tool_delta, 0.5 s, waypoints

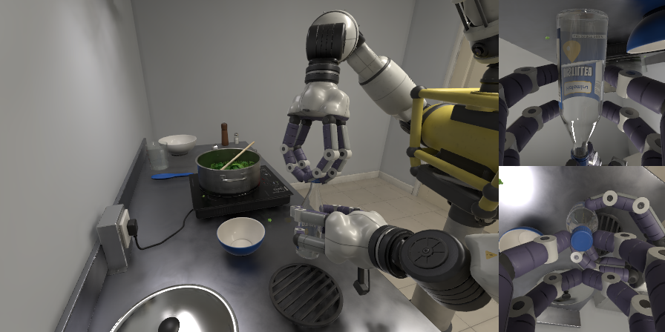R 162 263 579, -9 97 -24, 71 -11 -69, 24, tips 30 -25 234, 29 25 234, -29 9 228, -29 -10 228. L 174 391 557, -31 36 88, -95 -15 -27, 57, tips 30 40 234, 29 -42 234, -29 -42 234, -29 40 234. Camera 526, 0 37 93, 100 1 0

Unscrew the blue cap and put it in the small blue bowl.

R509520499499500408485t500526489i500463484m500480491r500520491 L499500499500500500485t500475492i500539486m500539487r500464487
